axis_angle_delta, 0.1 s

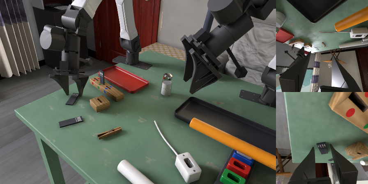R 426 -322 14, 40 18 -90, -40 92 1, 47. L 369 69 154, 38 -55 -74, 85 53 4, 64. Camera 854 173 429, -74 -40 -55, -50 87 4

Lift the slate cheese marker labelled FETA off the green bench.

right position: 0.2 -0.1 0.0; rotation: -0.55 -0.84 0.01 0.6; gripper: 1.9
left position: 0.0 0.0 0.0; rotation: -0.20 -0.23 0.95 0.1
